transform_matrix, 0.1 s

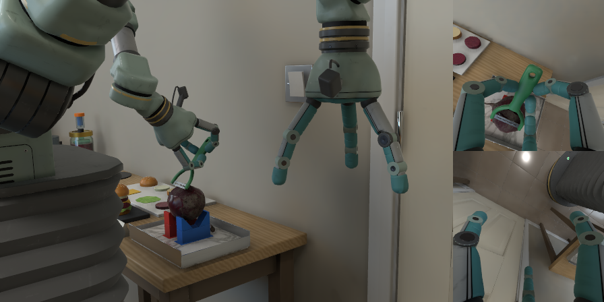R 397 -348 250, 0 0 -100, 0 100 0, 142, tips 0 -82 147, 71 41 147, -71 41 147. L 510 122 196, 74 12 -66, 59 -58 56, 21, tips 0 17 131, 22 -13 134, -13 -3 130. Base. Camera -84 -739 386, 60 78 -17, 79 -61 -3
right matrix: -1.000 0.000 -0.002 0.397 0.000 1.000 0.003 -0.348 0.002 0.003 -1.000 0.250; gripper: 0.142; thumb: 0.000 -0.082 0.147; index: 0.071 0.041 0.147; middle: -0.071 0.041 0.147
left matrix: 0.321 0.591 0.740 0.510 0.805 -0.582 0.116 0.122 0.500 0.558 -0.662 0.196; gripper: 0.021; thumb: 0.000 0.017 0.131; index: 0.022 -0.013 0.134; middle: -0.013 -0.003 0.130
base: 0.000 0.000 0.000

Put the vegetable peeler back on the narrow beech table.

right matrix: -1.000 0.000 -0.001 0.397 0.000 1.000 0.002 -0.348 0.001 0.002 -1.000 0.251
left matrix: 0.385 0.673 0.631 0.530 0.813 -0.571 0.114 0.122 0.438 0.469 -0.767 0.187; gripper: 0.006; thumb: 0.000 0.016 0.130; index: 0.014 -0.008 0.129; middle: -0.010 -0.006 0.131
